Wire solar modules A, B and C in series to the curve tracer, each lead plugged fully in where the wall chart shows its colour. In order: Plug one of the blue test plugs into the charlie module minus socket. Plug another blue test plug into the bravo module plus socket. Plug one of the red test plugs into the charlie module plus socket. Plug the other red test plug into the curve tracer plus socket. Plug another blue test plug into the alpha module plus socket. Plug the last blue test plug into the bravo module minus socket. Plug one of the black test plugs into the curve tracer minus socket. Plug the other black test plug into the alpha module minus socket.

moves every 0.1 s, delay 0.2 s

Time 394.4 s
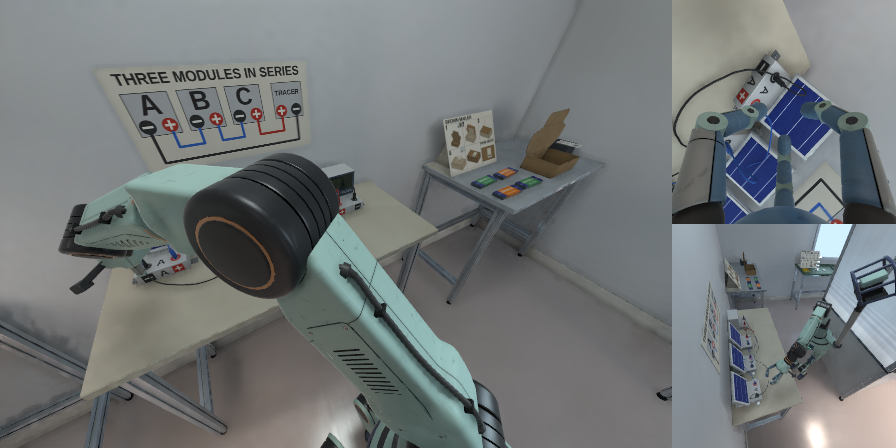C539 R372600347445569548452427549045t500470647i526515647m474516647e484531290

done
